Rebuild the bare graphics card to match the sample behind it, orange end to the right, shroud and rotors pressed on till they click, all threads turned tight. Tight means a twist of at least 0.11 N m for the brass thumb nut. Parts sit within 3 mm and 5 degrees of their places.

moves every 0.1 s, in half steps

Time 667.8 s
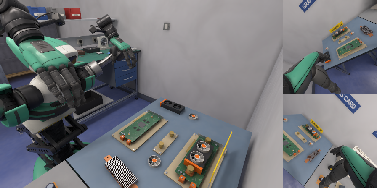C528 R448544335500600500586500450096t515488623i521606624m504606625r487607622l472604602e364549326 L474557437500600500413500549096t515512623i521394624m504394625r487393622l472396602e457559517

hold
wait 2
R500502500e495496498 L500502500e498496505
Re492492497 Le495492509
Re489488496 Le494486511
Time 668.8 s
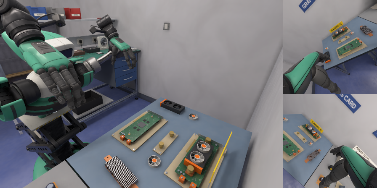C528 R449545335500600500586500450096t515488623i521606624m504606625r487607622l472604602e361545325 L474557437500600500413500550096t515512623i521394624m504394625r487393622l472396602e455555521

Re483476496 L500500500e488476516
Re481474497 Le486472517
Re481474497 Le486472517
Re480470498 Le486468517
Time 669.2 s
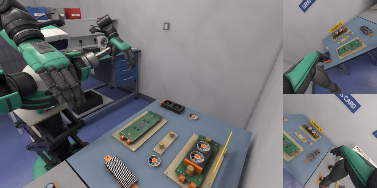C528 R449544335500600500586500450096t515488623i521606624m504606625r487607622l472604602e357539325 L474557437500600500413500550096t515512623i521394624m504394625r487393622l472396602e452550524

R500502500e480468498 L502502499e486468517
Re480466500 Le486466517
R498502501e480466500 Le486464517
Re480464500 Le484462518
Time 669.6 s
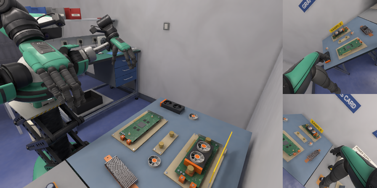C528 R449544335500600500586500450096t515488623i521606624m504606625r487607622l472604602e353532324 L474558437500600500413500550096t515512623i521394624m504394625r487393622l472396602e449543527

Re481462502 Le483460516
Re483464501 L500500500e486462513
Re486466502 Le486464513
Re486468502 Le488466512
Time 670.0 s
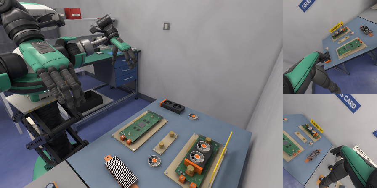C528 R449544335500600500586500450096t515488623i521606624m504606625r487607622l472604602e349525325 L474558437500600500413500550096t515512623i521394624m504394625r487393622l472396602e446535530

R498502501e487470501 Le489468509
Re487468501 L500498500e491466508
Re488464503 Le489462509
Re488464503 Le489462509
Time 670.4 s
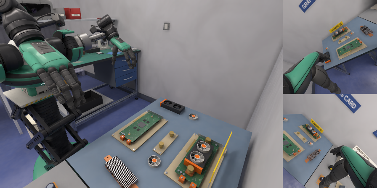C528 R448545335500600500586500450096t515488623i521606624m504606625r487607622l472604602e347518325 L474558437500600501413500550096t515512623i521394624m504394625r487393622l472396602e444527532

R498500501e490466502 Le490464507
Re490466502 Le492462506
Re493464503 L500498500e492460506
Re493464503 Le492460506
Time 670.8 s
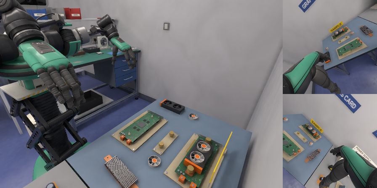C528 R449544335500600500586500450096t515488623i521606624m504606625r487607622l472604602e345511326 L474557437500600501413500550096t515512623i521394624m504394625r487393622l472396602e442520533

Re493464503 Le493460503
R498498501e493466503 Le495462502
Re495468502 Le495462502
Re496472502 L500500500500498500500e496468502
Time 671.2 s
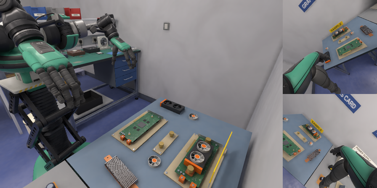C528 R448544335500600500586500449096t515488623i521606624m504606625r487607622l472604602e344504326 L474557437500600501413500550096t515512623i521394624m504394625r487393622l472396602e441512534

Re496476502 Le498472501
Re498480501 L500498500e498478501
R500498500e498482501 Le498480501
Re498486501
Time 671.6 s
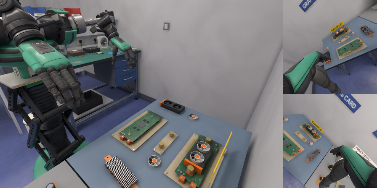C528 R448544335500600500586500450096t515488623i521606624m504606625r487607622l472604602e344499327 L474557437500600501413500549096t515512623i521394624m504394625r487393622l472396602e441506534

R500496500 Le498482501
hold
Re498490501 Le498490501
hold
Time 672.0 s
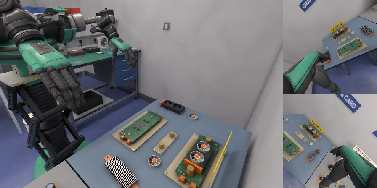C528 R448544335500600500586500449096t515488623i521606624m504606625r487607622l472604602e343497327 L474557437500600501413500549096t515512623i521394624m504394625r487393622l472396602e440504534

L500496500
hold
hold
hold
B501501500
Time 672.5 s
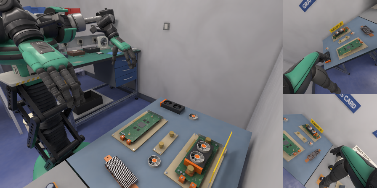C528 R448544335500600500586500450096t515488623i521606624m504606625r487607622l472604602e343497327 L474557437500600501413500549096t515512623i521394624m504394625r487393622l472396602e440504534

B505504498
B511508495
B517512492
B522516490
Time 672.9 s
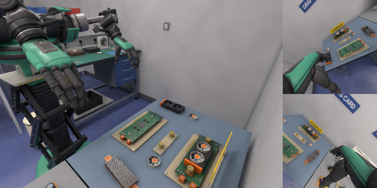C528 R452544334501600500586499448096t515488623i521606624m504606625r487607622l472604602e347497328 L479557435500600501414500551096t515512623i521394624m504394625r487393622l472396602e446504533

B528520488
R503500501 B533524485
B537527483
B539529482
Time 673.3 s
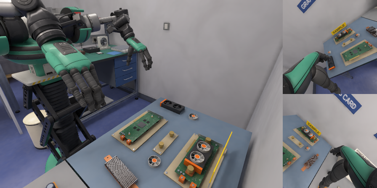C528 R464544331501600500583499444096t515488623i521606624m504606625r487607622l472604602e358497329 L496557431500600501416500554096t515512623i521394624m504394625r487393622l472396602e466504531

B542530482
B543531481
B544531481
B543531481
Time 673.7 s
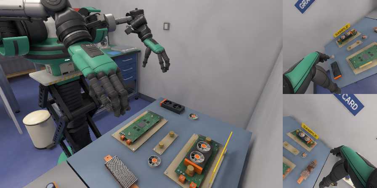C528 R480544327500600500580499440096t515488623i521606624m504606625r487607622l472604602e373497331 L517557425500600501419500559096t515512623i521394624m504394625r487393622l472396602e491504526

B541529482
B538528482
B535525484
B531523486
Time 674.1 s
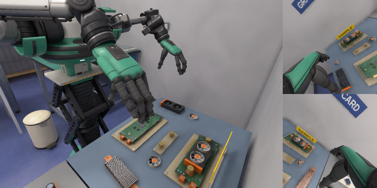C528 R493544323500600500577500436096t515488623i521606624m504606625r487607622l472604602e386497332 L535557419500600501422500563096t515512623i521394624m504394625r487393622l472396602e515504521

B526519489
B521515491
B515510493
B508506496
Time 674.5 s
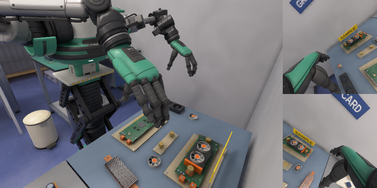C528 R500544320500600500576500434096t515488623i521606624m504606625r487607622l472604602e394497332 L544558415500600501424500565096t515512623i521394624m504394625r487393622l472396602e528504517

hold
hold
hold
hold
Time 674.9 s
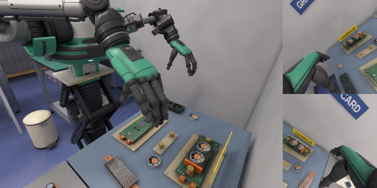C528 R499544320501600500575499434096t515488623i521606624m504606625r487607622l472604602e395497332 L543557415500600500424500565096t515512623i521394624m504394625r487393622l472396602e529504517

hold
hold
R500510500e500536493 L499508498e507544500
R498522501e505578487 L497522499e511594498
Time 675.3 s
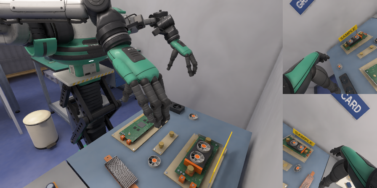C528 R500545320500600500576499434096t515488623i521606624m504606625r487607622l472604602e395499331 L544558415500600500424500565096t515512623i521394624m504394625r487393622l472396602e529506517

R498534501e507600485 L499534503e508618497
R502524499e508588490 L503524501e504608495
R502504499e507554495 Le500576493
Re506526498 L499500503
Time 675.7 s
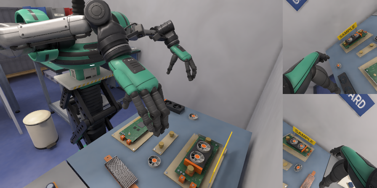C528 R500549320500600500575500434096t515488623i521606624m504606625r487607622l472604602e396516329 L544563415500600501424500565096t515512623i521394624m504394625r487393622l472396602e530527516

R497496502
hold
hold
E499504
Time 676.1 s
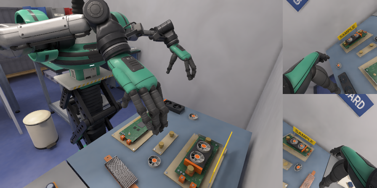C528 R499549320500600500575499434096t515488623i521606624m504606625r487607622l472604602e396517329 L544562416500600501424500565096t515512623i521394624m504394625r487393622l472396602e530528516

E496523
E492553
E487588
E482616
